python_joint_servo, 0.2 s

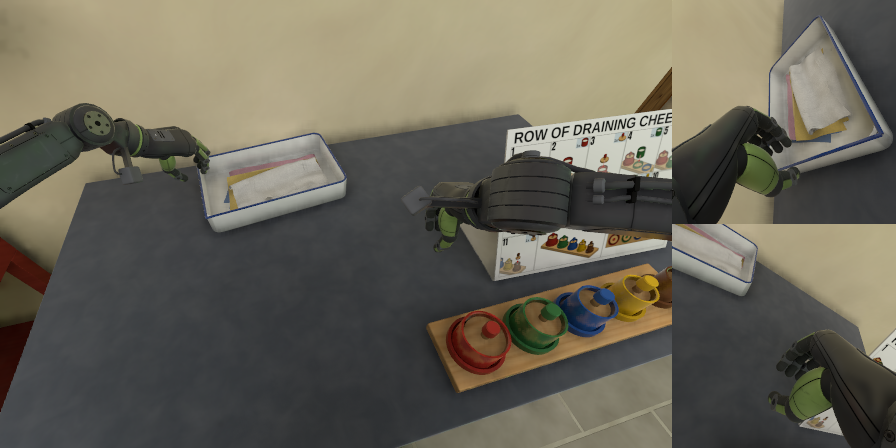R joints 92 56 -95 135 52 -80 83, 419 -169 159, 0 2 -100, 100 0 0, 28, tips 15 25 124, 21 68 125, 4 68 125, -12 69 122, -27 71 109. L joints 78 52 -84 67 107 -43 -54, 638 325 107, 27 8 -96, -59 80 -10, 28, tips 15 -26 124, 21 -69 125, 4 -69 126, -12 -69 121, -27 -71 109. Torso joints 404. Base. Head 0 50. Camera 100 0 569, 64 0 -77, 0 -100 0
right.servo_j([1.612, 0.974, -1.652, 2.349, 0.912, -1.399, 1.452])
right.gripper.move(0.028)
right.move_thumb(0.015, 0.025, 0.124)
right.move_index(0.021, 0.068, 0.125)
right.move_middle(0.004, 0.068, 0.125)
right.move_ring(-0.012, 0.069, 0.122)
right.move_little(-0.027, 0.071, 0.109)
left.servo_j([1.361, 0.910, -1.461, 1.171, 1.863, -0.751, -0.935])
left.gripper.move(0.028)
left.move_thumb(0.015, -0.026, 0.124)
left.move_index(0.021, -0.069, 0.125)
left.move_middle(0.004, -0.069, 0.126)
left.move_ring(-0.012, -0.069, 0.121)
left.move_little(-0.027, -0.071, 0.109)
torso.move(0.404)
base.move(0.000, 0.000, 0.000)
head.move(0.000, 0.873)

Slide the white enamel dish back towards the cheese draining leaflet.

right.servo_j([1.612, 0.975, -1.652, 2.347, 0.912, -1.398, 1.450])
right.gripper.move(0.029)
left.servo_j([1.349, 0.966, -1.455, 1.213, 1.855, -0.743, -0.920])
left.move_index(0.021, -0.069, 0.126)
base.move(0.003, -0.003, -0.021)
